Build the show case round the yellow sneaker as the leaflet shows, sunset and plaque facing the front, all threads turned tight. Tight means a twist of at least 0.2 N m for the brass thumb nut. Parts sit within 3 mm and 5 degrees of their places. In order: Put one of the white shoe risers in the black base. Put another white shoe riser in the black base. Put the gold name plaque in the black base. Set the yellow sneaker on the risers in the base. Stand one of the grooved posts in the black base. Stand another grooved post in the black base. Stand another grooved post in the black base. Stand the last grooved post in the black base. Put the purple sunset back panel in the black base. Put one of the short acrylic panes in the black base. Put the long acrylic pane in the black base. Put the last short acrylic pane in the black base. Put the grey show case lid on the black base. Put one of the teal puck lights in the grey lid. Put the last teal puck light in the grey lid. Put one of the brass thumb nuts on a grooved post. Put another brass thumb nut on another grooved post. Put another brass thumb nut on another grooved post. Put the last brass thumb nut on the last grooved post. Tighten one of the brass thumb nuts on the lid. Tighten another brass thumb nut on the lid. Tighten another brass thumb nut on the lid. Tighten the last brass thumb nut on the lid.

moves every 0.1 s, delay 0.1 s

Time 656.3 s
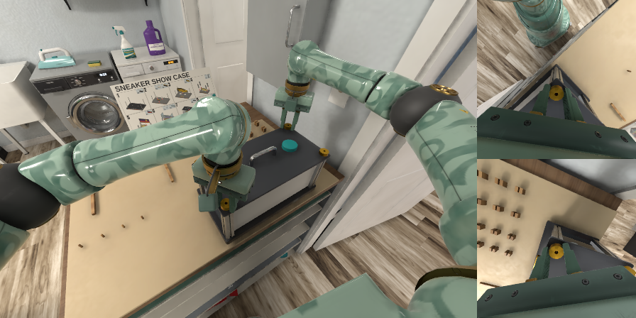C545 R541595385501600500580500440026e581543324 L491595306499600499419499559026e424556285 E480545

R500501500500553500500 L500501500500553499500
R500501500500547500500 L500501499500553500500e504513498
R501501499500539500500 L500501499500552500500e501506499
R501501499500523500500 L500501499500547500500
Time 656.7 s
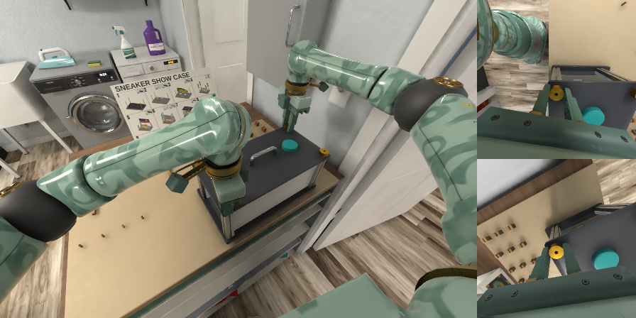C545 R541595385501600500526500403026e581541324 L491595306499600500476499597026e425561284 E480545

L500501499500538500500
L500501499500522500500
hold
hold
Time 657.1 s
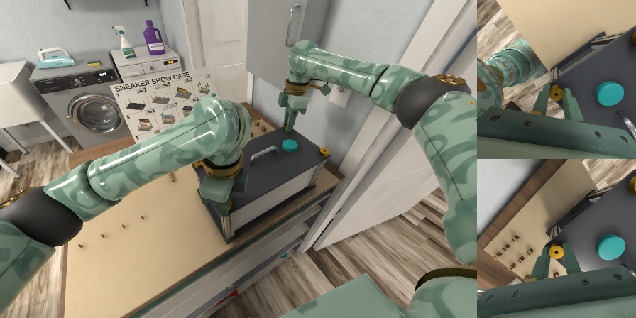C545 R541595385500600500505500400026e582540324 L491594306499600501531499595026e427563283 E480545

R500499499500500500500 L500500499500500500500
hold
hold
hold
R500499499500500500500 L500499499500500500500
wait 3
R500499499500498500514 L500500499500498500514
R500500499500488500500 L500500499500489500500
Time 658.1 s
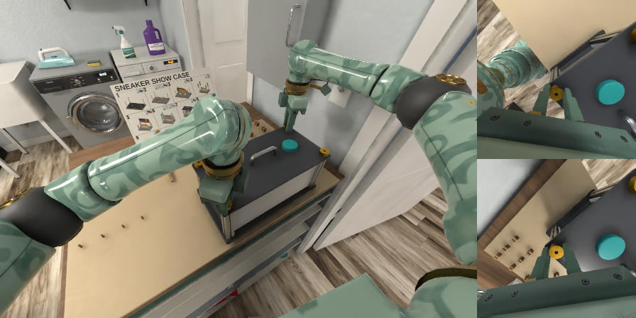C545 R541595385500600500505500400026e582540324 L491594306499600501532499595026e427563283 E480545

R501501499500477500500 L500500499500477500500
R501501500500465500500 L500500499500464500500
R500500500500454500500 L500500499500454500500
R499499500500449500500 L500499499500450500500e493484502
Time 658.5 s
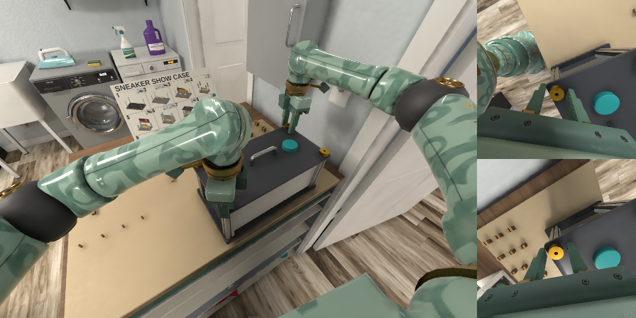C545 R542595385500600500545500411040e582543324 L491595306499600500491500600040e424557284 E480545

R500499499501449500500 L500499499500449499500
R500499499501449500500 L500499500500449500500
R501499500500449500500 L500499500500449500500
R500500500500448500500 L500499500500448500500
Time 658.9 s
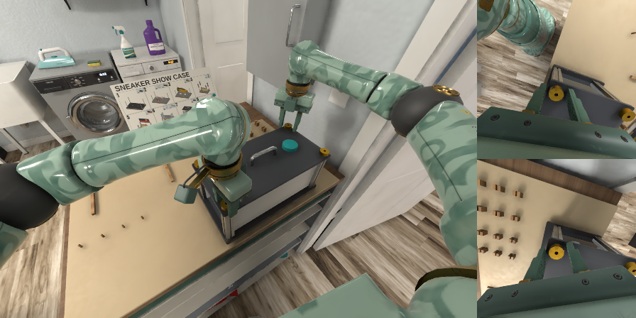C545 R542595385500600501591500459040e582545324 L491595306499600500431500572040e423551285 E480545

R499500500500449500500 L500499499500449500500e498483501
R499499499500449500500 L500499499500450500500
R500499500501449500500 L501500499500449500500
R500499500501449500500 L500499500500449500500
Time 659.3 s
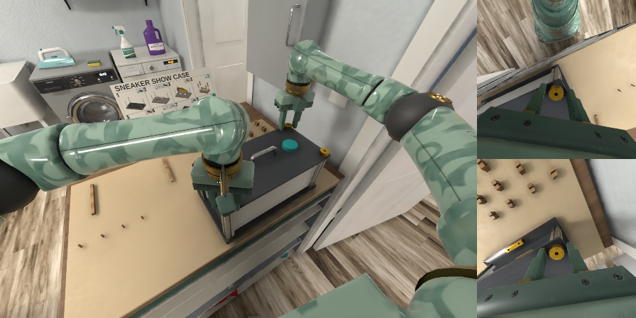C545 R542595385500600500590500543040e581549324 L491595306499600499400499493040e422541285 E480545

R500499499501449500500 L500499500500449500500
R500500499501448499500 L500499500500449500500
R500500500500449499500 L500499499500449500500
R500499500500449500500 L500499499500448500500
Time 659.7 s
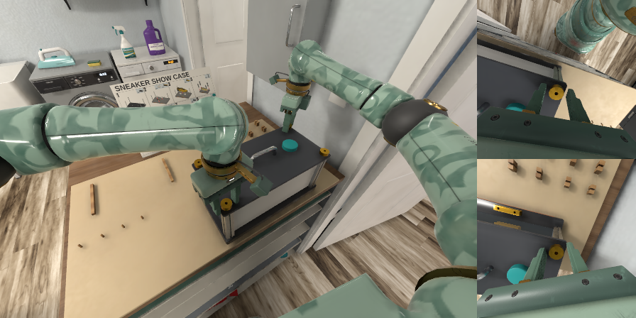C545 R542595385500600500534500594040e580552324 L491595306500600499433500425040e422531285 E480545

R500499500500449500500 L500500500500449500500
R500499499501448500500 L501499500500449499500
R500499499501448500500 L500499500500449499500
R500499499501449499500 L500499499499449500500
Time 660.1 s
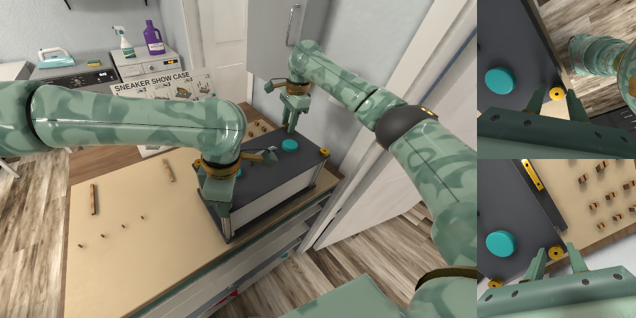C545 R541595385499600500468500595040e579554324 L491595306501600500495500400040e423524284 E480545

R500500499500449499500 L500499499499449500500
R500500500500449500500 L500499500500449500500
R500500500500449500500 L500500500500449500500
R500499500501449500500 L500500499500449500500
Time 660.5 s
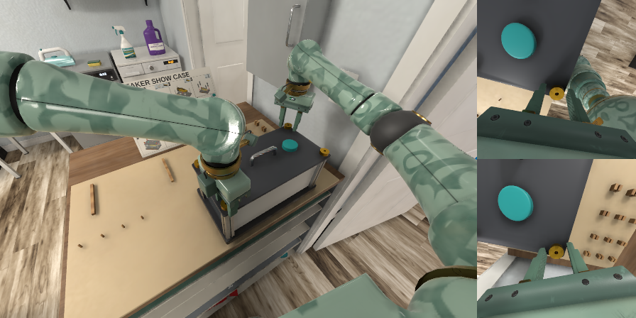C545 R542595385500600499411500545040e577557324 L491594306501600500566500425040e426515282 E480545

R500499499501449500500 L500499499500449500500
R500499499501449500500 L500499499500449500500
R500499500500450499500 L500499500500451499500
R500500500500456499500 L500499500500456499500e507491496
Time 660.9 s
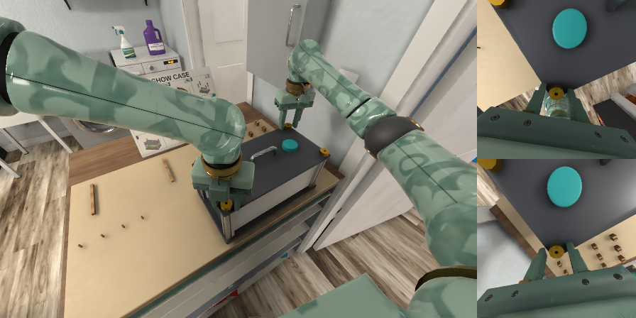C545 R542595385500600500405500470040e576560324 L491595306500600501600500493040e432506279 E480545

R500499500500466500460 L500499499500466500460e501499500
R500499499500489500500 L500500499500490500500
R500500499500515500500 L500500499500516500500
R501500499500536500500 L500500499500536500500
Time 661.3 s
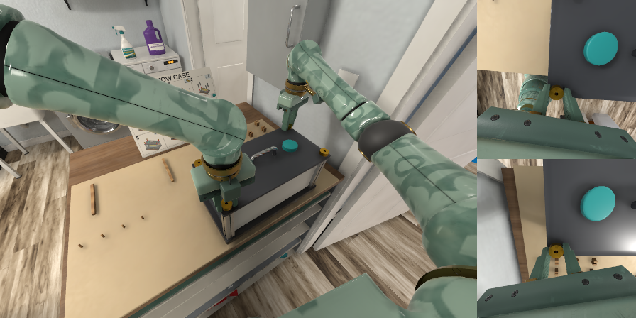C545 R541595385500600499426500433026e574561324 L491595306500600501594500534026e433506279 E480545

R501500499500547500500 L500500499500548500500
R501500499500552500500 L500500499500553500500
R500500499500553500500 L500500499500554500500
R500500499500553500500 L500500499500554500500
